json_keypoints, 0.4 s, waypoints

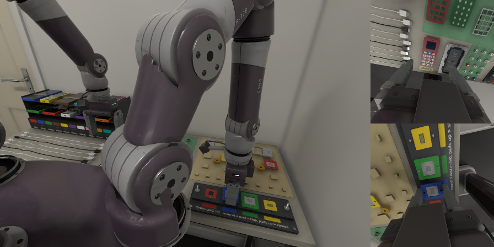R 267 -339 34, 0 -1 -100, -100 2 0, 51. L 332 92 144, 0 0 -100, 0 -100 0, 94. Base. Camera -128 -286 438, 88 19 -44, 22 -98 1
{"right": {"points": [267.1, -337.9, 154.1, 302.7, -339.6, 34.2, 231.5, -338.0, 34.1]}, "left": {"points": [331.9, 91.9, 263.6, 331.6, 35.0, 143.6, 331.6, 149.0, 143.7]}, "base": [0.0, 0.0, 0.000]}

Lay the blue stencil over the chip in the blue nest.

{"right": {"points": [266.7, -336.8, 147.9, 300.0, -339.1, 27.9, 233.5, -337.5, 27.8]}, "left": {"points": [331.8, 92.1, 263.5, 331.7, 35.2, 143.5, 331.7, 149.2, 143.6]}, "base": [-0.2, -0.1, 0.000]}
